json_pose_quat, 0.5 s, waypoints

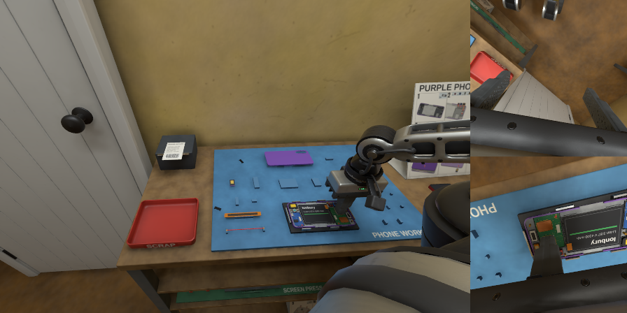R 211 -456 40, 1 0 -100, 51 86 0, 0. L 300 151 305, 0 0 -100, 0 100 0, 110. Base. Head -35 39. Camera 109 -47 477, 63 -44 -63, -57 -82 0
{"right": {"position": [0.211, -0.456, 0.040], "rotation": [0.004, 0.267, 0.964, -0.001], "gripper": 0.000}, "left": {"position": [0.300, 0.151, 0.305], "rotation": [0.000, 0.000, 1.000, -0.001], "gripper": 0.110}, "base": [0.000, 0.000, 0.000], "head": [-0.611, 0.689]}

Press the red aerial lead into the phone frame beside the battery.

{"right": {"position": [0.224, -0.424, 0.058], "rotation": [0.001, 0.350, 0.937, 0.000]}, "left": {"position": [0.300, 0.150, 0.305], "rotation": [0.000, 0.000, 1.000, 0.000]}, "head": [-0.609, 0.689]}
